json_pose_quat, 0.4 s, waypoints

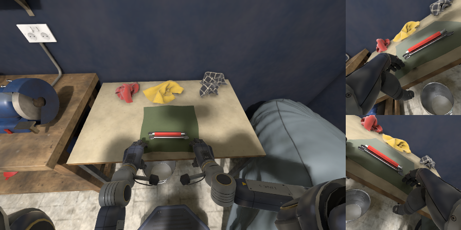R 368 -110 809, 34 14 -93, 94 0 34, 71, tips 15 4 125, 21 90 125, 4 90 125, -12 91 122, -27 91 109. L 372 108 809, 34 -14 -93, -94 -1 -34, 72, tips 15 -3 124, 21 -90 126, 4 -90 125, -12 -91 122, -28 -93 108. Base. Head -3 50. Camera 108 -5 1402, 64 -3 -77, -5 -100 0
{"right": {"position": [0.368, -0.110, 0.809], "rotation": [0.074, 0.686, 0.704, 0.170], "gripper": 0.071, "thumb": [0.015, 0.004, 0.125], "index": [0.021, 0.090, 0.125], "middle": [0.004, 0.090, 0.125], "ring": [-0.012, 0.091, 0.122], "little": [-0.027, 0.091, 0.109]}, "left": {"position": [0.372, 0.108, 0.809], "rotation": [0.074, -0.688, 0.701, -0.171], "gripper": 0.072, "thumb": [0.015, -0.003, 0.124], "index": [0.021, -0.090, 0.126], "middle": [0.004, -0.090, 0.125], "ring": [-0.012, -0.091, 0.122], "little": [-0.028, -0.093, 0.108]}, "base": [0.000, 0.000, 0.000], "head": [-0.054, 0.872]}

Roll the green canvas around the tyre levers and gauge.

{"right": {"position": [0.367, -0.110, 0.801], "little": [-0.027, 0.092, 0.108]}, "left": {"position": [0.372, 0.109, 0.801], "rotation": [0.073, -0.689, 0.701, -0.171], "thumb": [0.015, -0.004, 0.125], "index": [0.021, -0.091, 0.126], "ring": [-0.012, -0.092, 0.122]}, "head": [-0.065, 0.870]}
